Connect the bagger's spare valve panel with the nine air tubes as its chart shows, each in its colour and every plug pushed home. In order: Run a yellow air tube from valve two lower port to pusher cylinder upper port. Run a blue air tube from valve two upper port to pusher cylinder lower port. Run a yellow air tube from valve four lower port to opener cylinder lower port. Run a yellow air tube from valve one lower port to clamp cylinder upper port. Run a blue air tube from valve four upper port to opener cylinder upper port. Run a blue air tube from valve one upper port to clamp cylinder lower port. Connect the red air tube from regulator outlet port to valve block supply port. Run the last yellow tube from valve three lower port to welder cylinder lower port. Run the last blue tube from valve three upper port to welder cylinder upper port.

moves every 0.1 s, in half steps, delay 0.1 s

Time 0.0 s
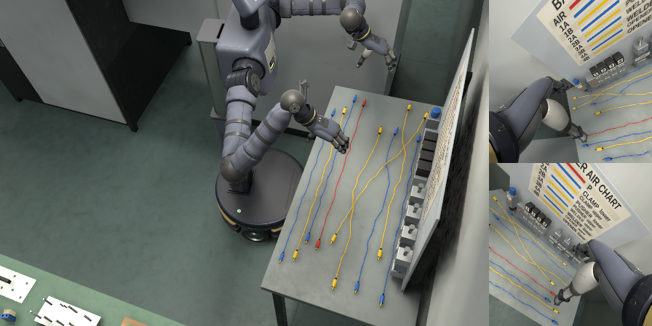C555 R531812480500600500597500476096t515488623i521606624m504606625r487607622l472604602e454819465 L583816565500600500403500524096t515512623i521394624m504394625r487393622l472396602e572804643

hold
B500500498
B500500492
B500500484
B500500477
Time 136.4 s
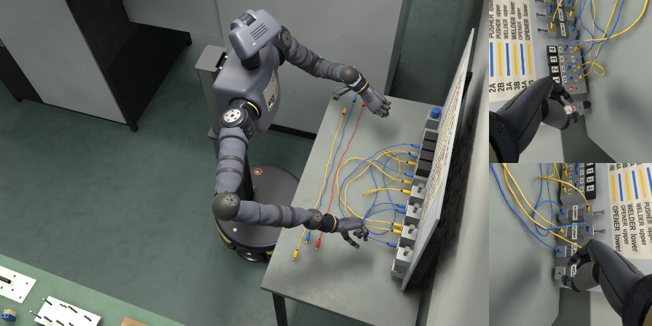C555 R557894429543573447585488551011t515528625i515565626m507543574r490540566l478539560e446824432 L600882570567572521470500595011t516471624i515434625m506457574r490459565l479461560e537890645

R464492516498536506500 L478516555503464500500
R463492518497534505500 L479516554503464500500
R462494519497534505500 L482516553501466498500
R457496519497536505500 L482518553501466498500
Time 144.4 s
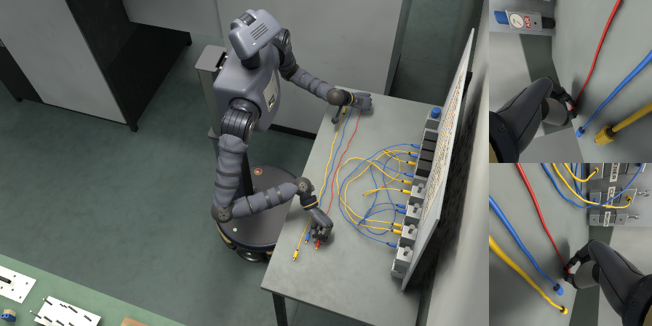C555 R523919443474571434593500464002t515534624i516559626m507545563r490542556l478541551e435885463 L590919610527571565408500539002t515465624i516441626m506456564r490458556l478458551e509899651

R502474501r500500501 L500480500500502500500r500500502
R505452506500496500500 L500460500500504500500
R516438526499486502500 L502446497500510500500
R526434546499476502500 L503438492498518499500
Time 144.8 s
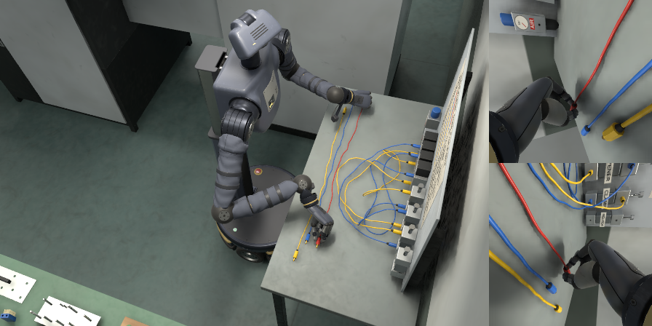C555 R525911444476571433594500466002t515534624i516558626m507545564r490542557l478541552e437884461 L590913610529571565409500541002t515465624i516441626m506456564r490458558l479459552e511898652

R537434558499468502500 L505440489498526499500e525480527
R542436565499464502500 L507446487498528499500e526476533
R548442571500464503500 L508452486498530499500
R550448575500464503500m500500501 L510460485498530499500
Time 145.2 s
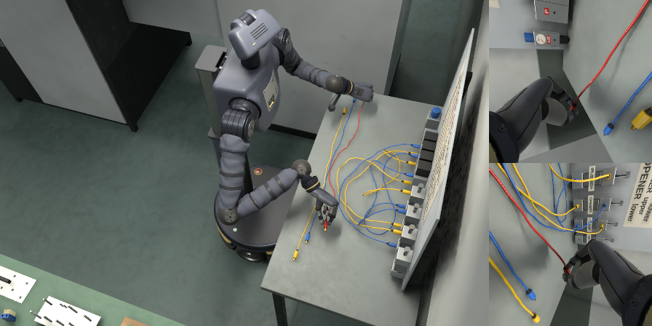C555 R533897457492570429600501490002t515534624i516558626m507545564r490542557l478541552e447885459 L592900607542571557419501558002t515465624i516441626m506456564r490458558l479459552e516893658

R554456576499466502500t501509497i501492497 L513470482496530499500
R557464578499468502500t501508498 L514476480496530499500
R559468579499470502500i501493498 L516482482498532499500t501492498i501508498
R561470580499470502500 L517484480498532499500
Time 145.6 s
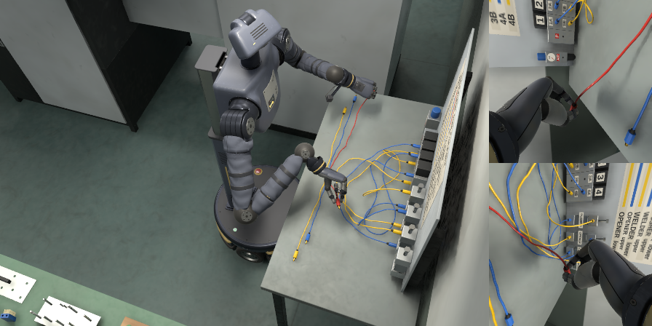C555 R546888474510569428599503516002t515534624i516558626m507545565r490542557l478541552e464888463 L595894602554571544434503575002t515465624i516441626m506456564r490458558l479459552e520888665

R561472580502470501500 L518490478496530499500t501491497i502510497r499500499
R560472577502470501500 L518492478496530499500t501489497i502511496m500499499r499499499l500500499
R560472577499468502500t501509498i501490497 L519494477497530498500t501488497i502513496r500499498
R560474577500468500500t501508498i501491497 L522496476497532498500t502487496i502514496
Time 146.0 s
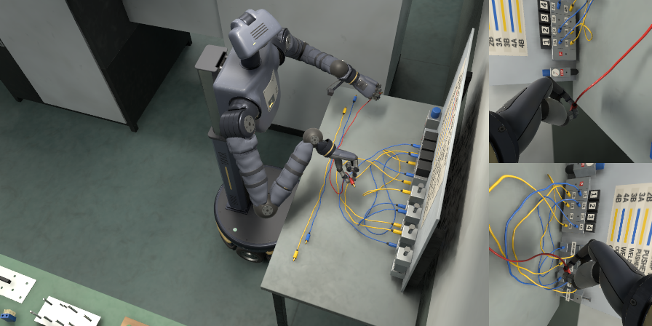C555 R560881492525569432592504538002t515535624i516559626m507545565r490542557l478541552e482889470 L599891597563572529454505589001t515465624i516441626m506455564r490457557l478459552e523882670

R562480579500470500500t501509497i501490497m500500499 L522498476498532499500t502485495i502515495m500500499
R565486578500470500500t501511496i502489496r500501499l500500499 L523496475498532499500
R566496579502470501500t501513496i502488496m500500498 L526498474496532499500
R566506576502472501500t501514495i502486495 L526500474496530499500
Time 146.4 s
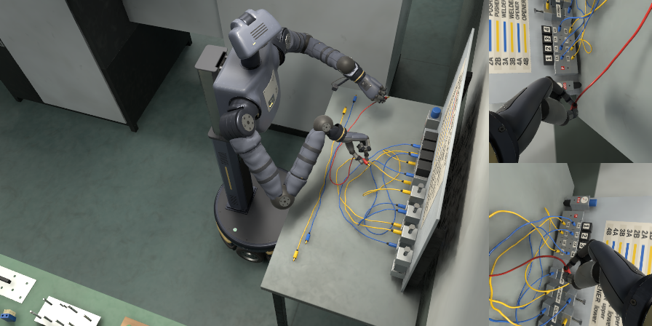C555 R575877510539569439581505558002t515535624i516558626m507545564r490543557l478541552e496886478 L605890590569571512476506597001t515464624i516441626m506455563r490457556l478459551e529875675

R568514573500472500500t501515495i502485495 L529500474497530500500
R569522572500472500500t502515495r500500499 L531500470498532499500
R570528570500474500500 L534500470497532498500
R569530569500474500500i503485494 L535502468496532499500
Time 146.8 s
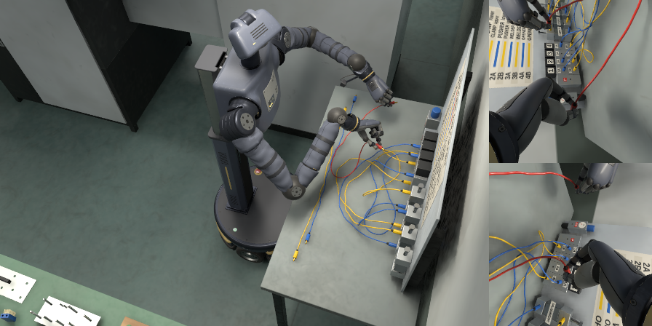C555 R590881527550569448567507574001t515535624i516558626m507545563r490543556l478541551e506884486 L612891583571571494500508600001t515464624i516441626m506455563r490457556l478459551e537869675

R568528570500474500500 L539506466496530499500
R569530569502474501500 L542510466494530501500
R572534561499476502500 L544518465492528501500t501488496i502513495e531514456
R571538548496476502500 L544524465489524502500t501486495i502514495
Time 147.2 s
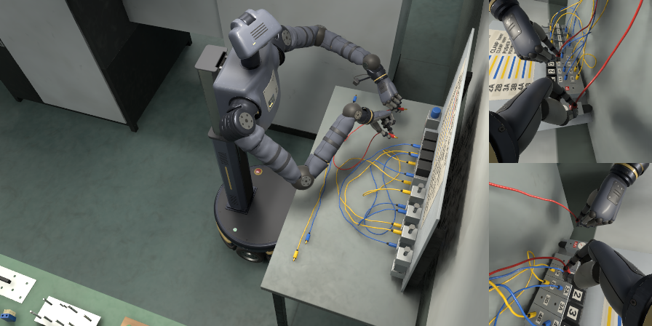C555 R606888544558569458552509585001t516535624i517558626m507545563r490543556l478541551e514879495 L621892576567570476522512597001t515464624i516441626m506455563r490457556l478459551e545868668

R565544526495480504500 L539530466486518502500t501487496i502513496
R556548503492486504500e531466508 L535532471486512502500t501492497i502508497
R545546488492490504500e527462493 L529530477489508502500t500493498i501507498m500500501
R537538480492492504500e523464489 L523526482490504503500r500500501l500500501
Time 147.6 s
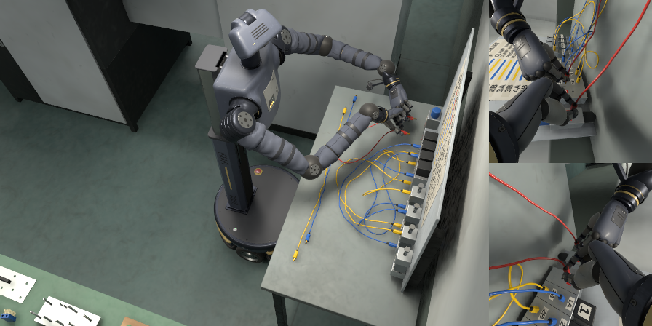C555 R620897549561569461540516590001t516535624i517558626m507545563r490543556l478541551e522871498 L629899569562568461533522592002t515464624i516441626m506455563r490457556l478459551e549874656

R527530480493494503500e518468488 L519520487492502501500t501493498m500500502
R518522486496496502500e515474489 L513514492494502501500
R509512491t501513496i501488496l500501499e509484494 L506506495
Rt501508498i500492498 L501502498
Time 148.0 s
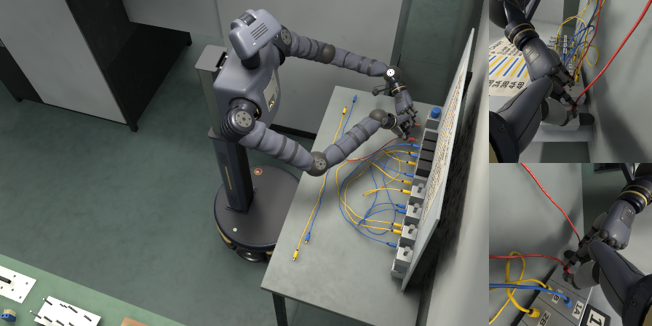C555 R625903545561569460536521591001t516535624i517558626m507545563r490543556l478541551e525866496 L633903566560567456535527590002t515464624i515440626m507455565r490457557l478459552e550877651

R498500499500500500500t501507498i500494498r500500501l501500500
Ri501493498m500500501l501499501
Rm500500502l501499502
Rr500499501
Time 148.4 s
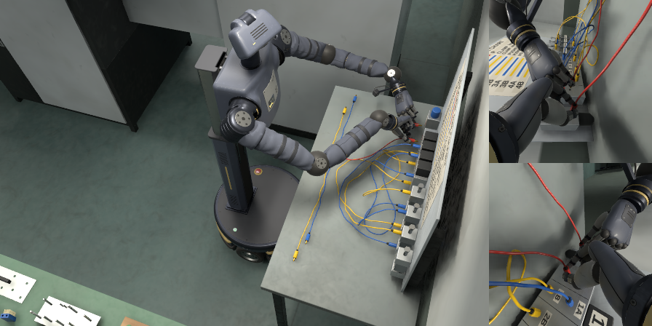C555 R625903545561569460536521591002t516535624i516559626m507545564r490543557l478541552e525865496 L633903566560567456535527590002t515464624i515440626m507455565r490457557l478459552e550877651

hold
hold
R497500500
hold
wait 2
